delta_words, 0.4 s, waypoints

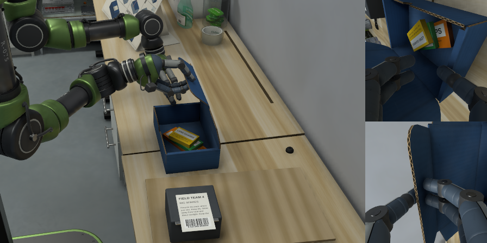R 37 684 1101, 92 36 15, -36 93 -6, 0, tips 0 -11 145, 12 4 145, -12 5 144. L 0 819 1219, 40 62 -67, -12 76 63, 29, tips 0 23 145, 12 -23 147, -12 -23 146. Base. Camera 922, 2 60 80, 100 -3 0

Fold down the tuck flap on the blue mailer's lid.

R left 11 down 29 tipaway 3 ccw 2 tipright 15t500517492i500493497m500493498 L down 5 near 1 tipaway 0 open 14t500513502i500500500m500499500 B500500500
